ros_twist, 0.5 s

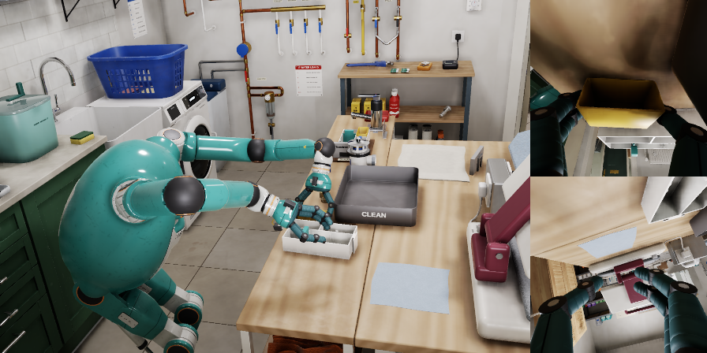R 603 -274 145, 87 -20 -45, 33 91 24, 43, tips 0 -31 145, 12 30 147, -12 29 146. L 588 24 30, -23 -42 -88, 87 -49 0, 87, tips 0 54 146, 12 -50 147, -12 -49 147. Base. Camera 526 -1556 899, -5 91 -41, 100 2 -8

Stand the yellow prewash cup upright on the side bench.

right_twist: {linear: {x: 0.000, y: 0.000, z: 0.000}, angular: {x: 0.00, y: 0.00, z: 0.00}}
right_gripper: {position: 0.043}
right_thumb: {thumb_x: 0.000, thumb_y: 0.000, thumb_z: 0.000}
right_index: {index_x: 0.000, index_y: 0.000, index_z: 0.000}
right_middle: {middle_x: 0.000, middle_y: 0.000, middle_z: 0.000}
left_twist: {linear: {x: -0.028, y: 0.009, z: 0.087}, angular: {x: 0.46, y: -0.31, z: -0.27}}
left_gripper: {position: 0.072}
left_thumb: {thumb_x: 0.000, thumb_y: -0.002, thumb_z: -0.002}
left_index: {index_x: 0.000, index_y: 0.006, index_z: -0.003}
left_middle: {middle_x: 0.000, middle_y: 0.004, middle_z: 0.001}
cmd_vel: {linear: {x: 0.000, y: 0.000}, angular: {z: 0.000}}
